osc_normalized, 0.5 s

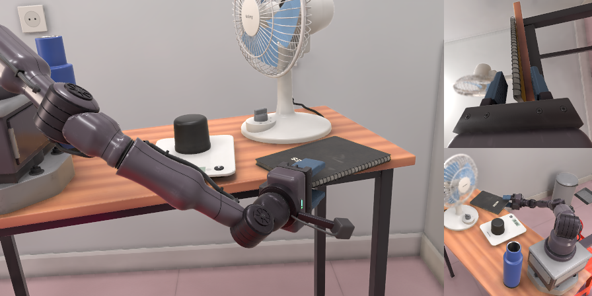R 561 -64 7, 62 79 0, 0 0 -100, 45. Camera 429 -762 330, -3 94 -34, 100 0 -7

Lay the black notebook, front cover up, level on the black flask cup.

[0.008, 0.012, 0.002, 0.000, 0.000, 0.000, 0.89]
